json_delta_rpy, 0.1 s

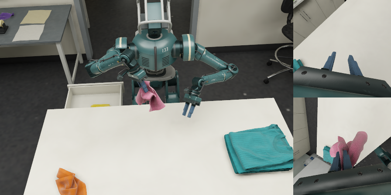R 497 -73 1231, 22 37 -90, -74 -54 -40, 9. L 443 172 952, 65 -38 -66, -74 -50 -44, 39. Base. Camera 1593 -52 2281, -70 -1 -71, 3 100 -4

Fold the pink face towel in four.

{"right": {"position": {"x": 1.4, "y": 0.1, "z": 1.2}, "grip": 0.05}, "left": {"position": {"x": 0.9, "y": -1.3, "z": 1.5}, "rotation": {"roll": 2.1, "pitch": -2.7, "yaw": -1.1}}}
